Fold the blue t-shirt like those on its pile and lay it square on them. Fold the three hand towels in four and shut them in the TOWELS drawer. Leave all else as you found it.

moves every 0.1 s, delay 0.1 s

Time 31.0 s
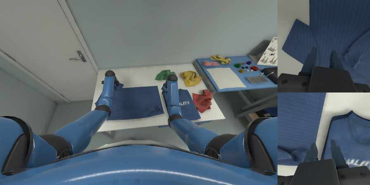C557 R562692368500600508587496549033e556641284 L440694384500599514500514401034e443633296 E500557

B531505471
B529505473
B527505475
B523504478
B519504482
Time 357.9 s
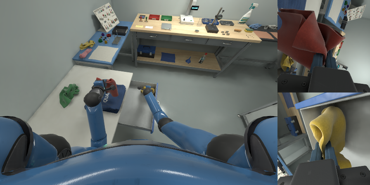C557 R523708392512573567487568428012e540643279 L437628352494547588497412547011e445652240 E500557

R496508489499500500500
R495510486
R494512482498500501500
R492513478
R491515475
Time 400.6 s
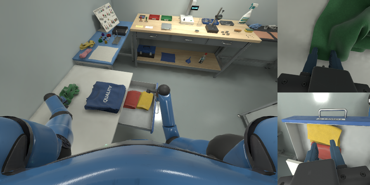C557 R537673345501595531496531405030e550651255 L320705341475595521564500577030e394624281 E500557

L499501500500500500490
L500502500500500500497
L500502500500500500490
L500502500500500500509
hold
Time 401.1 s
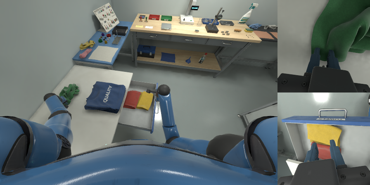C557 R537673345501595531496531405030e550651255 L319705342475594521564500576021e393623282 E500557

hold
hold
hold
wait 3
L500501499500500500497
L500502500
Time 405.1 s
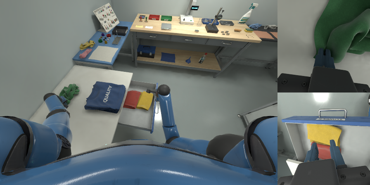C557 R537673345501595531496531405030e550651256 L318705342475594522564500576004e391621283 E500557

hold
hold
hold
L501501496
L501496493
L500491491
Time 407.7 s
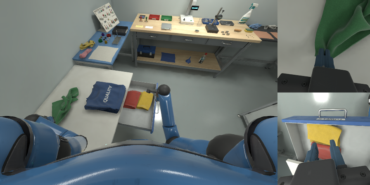C557 R537673345501595531496531405030e550651255 L324693290470594515581517556002e414646253 E500557

L507500464499505501500
L508500464499505500500
L508499465499505500500
L508500466500505500500
L508500467499504500500
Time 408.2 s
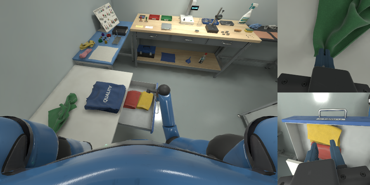C557 R537673345501595531496531405030e550651255 L328693271471594516586518548002e422649246 E500557

L508500469499504500500
L508500471499504501500
L508500473499504501500
L507499474499503500500
L507500476500503500500
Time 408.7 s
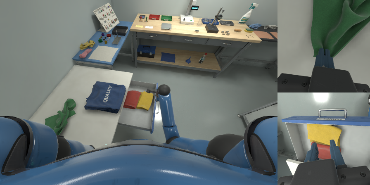C557 R537673345501595531496531405030e550651255 L332693254471594517589520541002e428650241 E500557

L506500478500503500500
L506500481499503500500
L506500483
L505500485499502500500
L504499486499502500500
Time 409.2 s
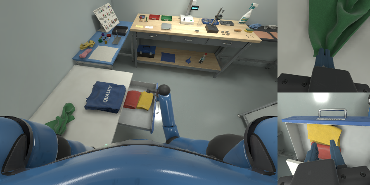C557 R537673345501595531496531405030e550651255 L336693244472594518591520537002e431651239 E500557

L504499487499502500500
L504500488500502500500
L504500489
L503500490500501500500
L502500494
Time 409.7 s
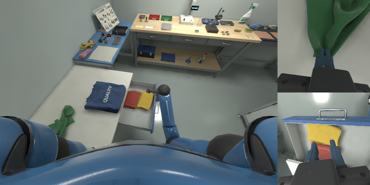C557 R537673345501595531496531405030e550651255 L338693237472594519592520534002e432651238 E500557

hold
hold
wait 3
L500500501
B499500501
L500500502500501500500 B499500502
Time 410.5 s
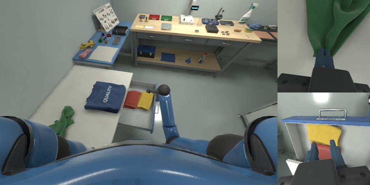C557 R537673345501595531496531405030e550651255 L338693236473594519592520534002e432651238 E500557

L501499503 B500500502
L501499503500501500500 B501500503
L501500504 B500500504
L501500505500501500500 B500500505
L501500506 B500500505
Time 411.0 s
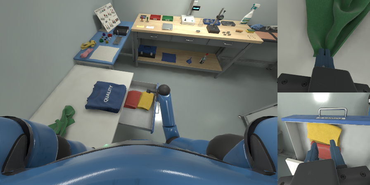C557 R537673345501595531496531405030e550651255 L339693238473594519592520533002e432651238 E500557

L501500507500502500500 B500500506
L501499507 B500500506
L501499507500502500500 B500500507
L501500509 B500500508
L502500510500502500500 B500501509
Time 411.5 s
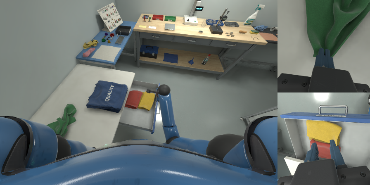C557 R537673345501595531496531405030e550651255 L339693242473594520593520530002e433651239 E500557

L502500510500502501500 B500501509
L502500511500502500500 B500500510
L502500512500503500500 B500500511
L502499512 B500500511
L503499513500503500500 B500500512
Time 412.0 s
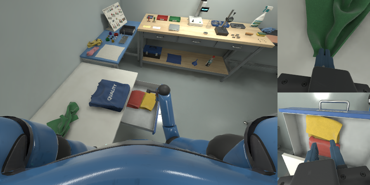C557 R537673345501595531496531405030e550651255 L340693248474594520594520527002e434651240 E500557

L503499514500503500500 B501500513
L503500514500503500500 B501500513
L503500515500503500500 B500500513
L504500516500503500500 B500501514
L505500516501503500500 B500501515
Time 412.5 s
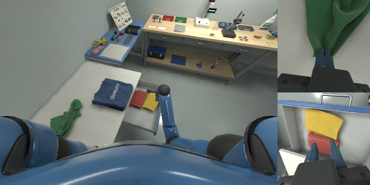C557 R537673345501595531496531405030e550651255 L342693255475594522595520522002e435651240 E500557

L505500516501503500500 B500500516
L505499517500503500500 B500500516
L506499518500504500500 B500500516
L506500518500504500500 B500500517
L506500518500504500500 B500500518
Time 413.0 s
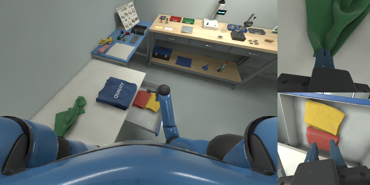C557 R537673345501595531496531405030e550651255 L344693265476594523597520516002e436652241 E500557

L506500519500504500500 B500501518
L507500520500504500500 B500501519
L508500520500504500500 B501500519
L508499520501504500500 B501500520
L509499521501504500500 B500500520
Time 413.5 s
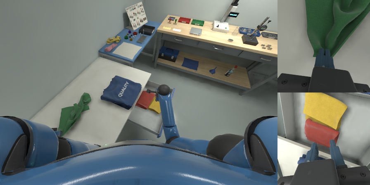C557 R537673345501595531496531405030e551651255 L348693276478594525597520509002e438652242 E500557

L510499521500505500500 B500501520
L510500521500505500500 B500501521
L509500521500504500500 B500500522
L510500521500504500500 B500500521
L512499522500505500500 B501501521
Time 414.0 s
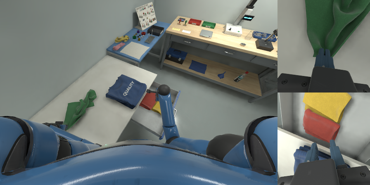C557 R537673345501595531496531405030e551651255 L353693287480594526598520502002e438652243 E500557

L513499523501505500500 B501501522
L512500522501505500500 B500500523
L512500522500505500500 B500500523
L513500522500505500500 B500500523
L514499522500505500500 B500501524
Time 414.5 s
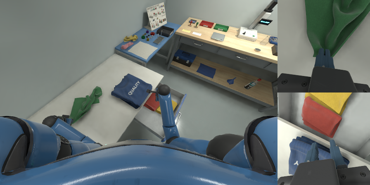C557 R537673345501595531496531405030e550651255 L360693300482594528598520493002e438652244 E500557

L515499522500505500500 B500501524
L515500522500505500500 B500500524
L515500522501505500500 B500500524
L517499522501505500500 B501501525
L517500521500505500500 B501501525
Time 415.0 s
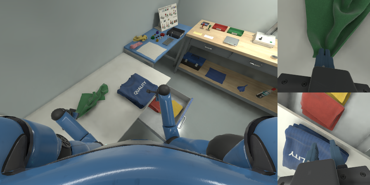C557 R537673345501595531496531405030e550651255 L368693312485594530597521484002e438652246 E500557

L517500521500505500500 B500500524
L518500521500505499500 B500500524
L519499521500506500500 B500500525
L519499521500506500500 B500501526
L519500520501505500500 B500501525
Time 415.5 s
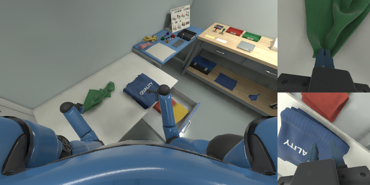C557 R537673345501595531496531405030e550651255 L377693324488594531595520475002e438651248 E500557

L519500520501505500500 B501500525
L520500520500505500500 B501500525
L521499519500505500500 B500501525
L521499519500505500500 B500501525
L521499518500506500500 B500500526
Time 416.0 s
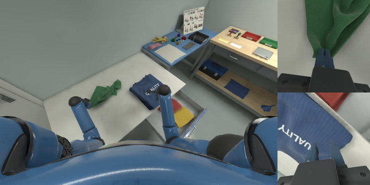C557 R537673345501595531496531405030e550651255 L388693335491594532592521466002e438651251 E500557

L521500518500506499500 B500500525
L522500517501505499500 B500501525
L522499517501505500500 B501501525
L522500517500505500500 B501500525
L523500516500505500500 B500500524
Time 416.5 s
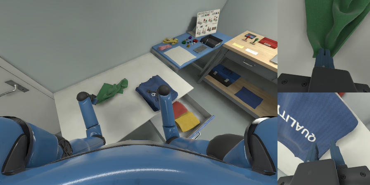C557 R537673345501595531496531405030e550651255 L400693345494594533588520457002e438651255 E500557

L523499515500505500500 B500500524
L523499514500505500500 B500501525
L523500514500505500500 B500501525
L522500514500505500500 B500501524
L522499514500505500500 B501500523
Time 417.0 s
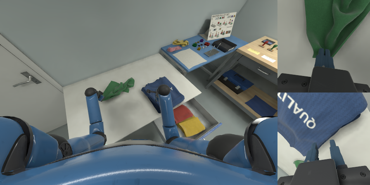C557 R537673345501595531496531405030e550651255 L413693354497594533584520449002e439650260 E500557

L523499513500505500500 B501500523
L524499512501505500500 B500500523
L523500511501505500500 B500500523
L522500510500505499500 B500501523
L523499510500505499500 B500501523
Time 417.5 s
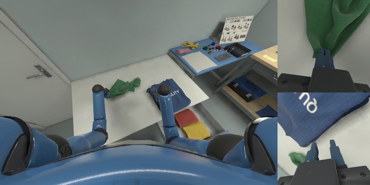C557 R537673345501595531496531405030e550651255 L425693361500594533579521442002e440649264 E500557

L522500510500505500500 B500500522
L522500510500504500500 B501500522
L523499509500504500500 B500501521
L523499509500505500500 B500501521
L521499508500505500500 B500500521
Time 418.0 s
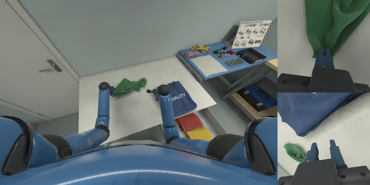C557 R537673345501595531496531405030e550651255 L437693367503594533573520435002e442648268 E500557

L520500506500504500500 B501500520
L521500507501504500500 B500500519
L521499507501504500500 B500500519
L520499506500504500500 B500500519
L519499505500503500500 B500501518
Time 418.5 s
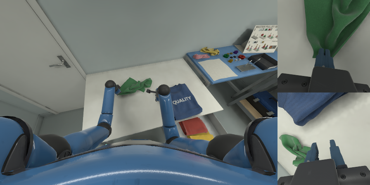C557 R537673345501595531496531405030e550651255 L449693371506594533568520429002e445646272 E500557

L519500505500503500500 B500501518
L518500505500504500500 B500500517
L518499504500504500500 B501500517
L518500503500503500500 B501500516
L517500504500503500500 B500500515
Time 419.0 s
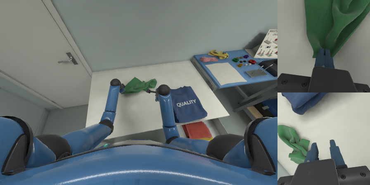C557 R537673345501595531496531405030e550651255 L460693374508594532563520425002e448645276 E500557

L516499504500503500500 B500500515
L516499502500503500500 B500501515
L515499502500503500500 B500501514
L514500503500503500500 B500500513
L513500502500503500500 B500500513
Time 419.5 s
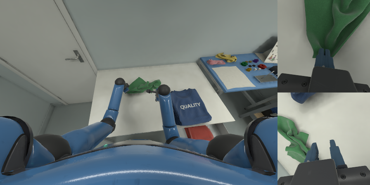C557 R537673345501595531496531405030e550651255 L469693376510594531559520422002e451644278 E500557

L514499502501503500500 B500500512
L514499501 B500500511
L512500501500502500500 B500500511
L510500501500502500500 B500501510
L510499501500502500500 B500501509
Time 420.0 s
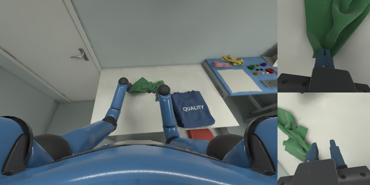C557 R537673345501595531496531405030e550651255 L476693377511594531555520419002e453642280 E500557

L510499501500502500500 B500500509
L509500501500502500500 B501500508
L508500501500502500500 B501500507
L507500501 B500500507
L507500500500501500500 B500500506
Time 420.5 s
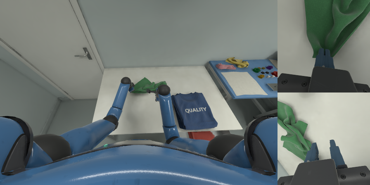C557 R537673345501595531496531405030e550651255 L481693378512594531552520417002e455641282 E500557

L506499500 B500500505
L504499500500501500500 B500500505
L504499500 B500500504
L504499500500501500500 B500500503
L503500500 B500500502
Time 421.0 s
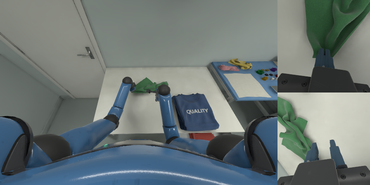C557 R537673345501595531496531405030e550651255 L484693378513594531551520416002e456641283 E500557

L502500500 B500500502
hold
hold
hold
R499500502500499499505 L498500497
R497500504500497499500 L497500494499499500500
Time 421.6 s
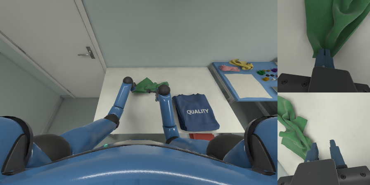C557 R537673345501595531496531405030e550651255 L485693378513594530551520416002e457641283 E500557

R496499504500496499500 L496500493499498500500
R496499504500496498500 L496499492499498500500
R495500505500495498505 L495499491499498500500
R495500506501494498497 L494500490499498500500
R494499507501494497500 L494500489499498500500
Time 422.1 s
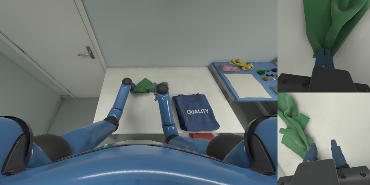C557 R535673347501595531504531405035e549651258 L483693374512595529553519417002e455643280 E500557

R493499508500494497500 L493500487498497500500
R492499509500492497507 L492500486498497500500
R491500510500491496500 L491500484498497500500
R490500510501490496500 L490500482498496500500
R489499510501490496500 L490500480497496500500
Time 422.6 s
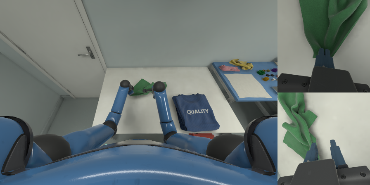C557 R531673352503595532520531407032e548649262 L479693366511596527558516420002e453645273 E500557

R487499511500489495500 L490500479497495500500
R486500512500488495500 L490500478497495500500
R485499513501487495500 L489500476497495500500
R485499513500487495500 L489500476497495500500
R484500512499488494500 L488500475497495500500
